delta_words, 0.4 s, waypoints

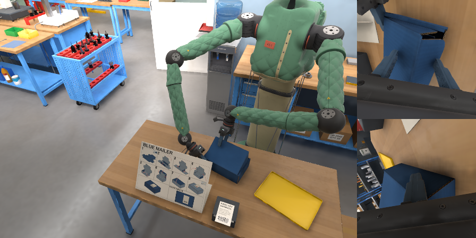R 133 1154 909, 64 58 -51, -45 82 35, 0. L 237 1073 1008, -23 93 -30, 57 37 73, 73. Base. Camera 1212, -3 65 76, 100 4 0

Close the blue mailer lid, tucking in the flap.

R right 3 down 2 away 2 tipaway 0 L right 4 down 22 away 6 tipnear 4 tipleft 3 close 14 B500500500
